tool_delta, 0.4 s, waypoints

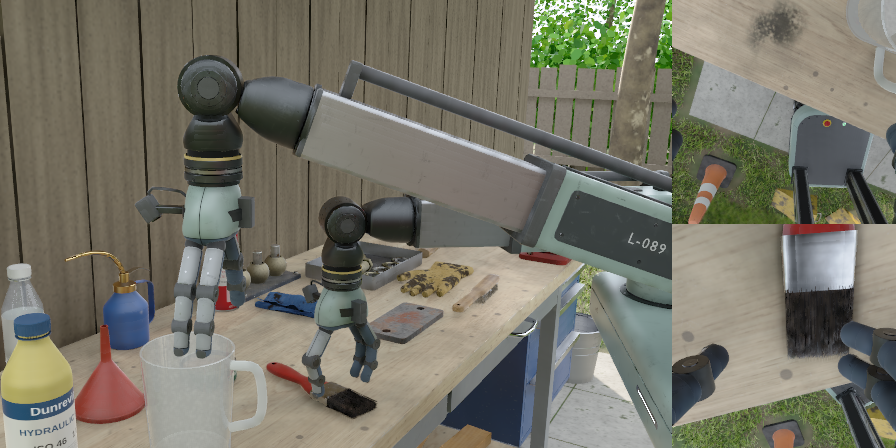R 14 479 1016, 0 100 0, 72 0 69, 70, tips 0 -44 145, 12 43 146, -12 43 147. L -124 280 745, 0 100 0, 17 0 99, 126, tips 0 75 145, 12 -74 147, -12 -74 147. Camera 540, 0 23 97, 100 -2 0

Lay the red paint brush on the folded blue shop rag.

R556526500500500498501t500500500i500500500m500500500 L500500500
